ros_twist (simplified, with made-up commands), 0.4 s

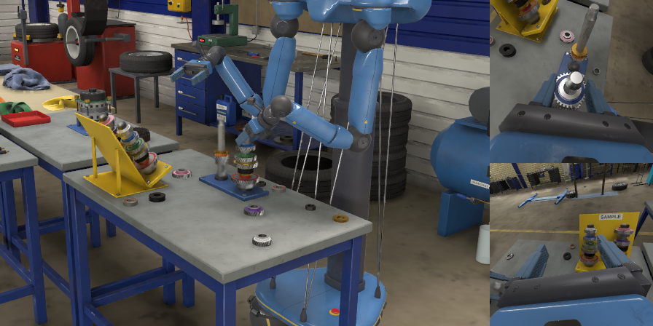R 459 -357 393, 91 28 -31, 30 -95 0, 94. L 384 -65 208, 9 -74 -67, -99 -13 1, 55. Base. Camera 1770 1694 815, -59 -75 -30, -79 62 1

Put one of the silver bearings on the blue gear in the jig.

right_twist: {linear: {x: 0.000, y: 0.000, z: 0.000}, angular: {x: 0.00, y: 0.00, z: 0.00}}
right_gripper: {position: 0.094}
left_twist: {linear: {x: -0.007, y: 0.051, z: 0.045}, angular: {x: 0.00, y: 0.00, z: 0.00}}
left_gripper: {position: 0.070}
cmd_vel: {linear: {x: 0.000, y: 0.000}, angular: {z: 0.000}}
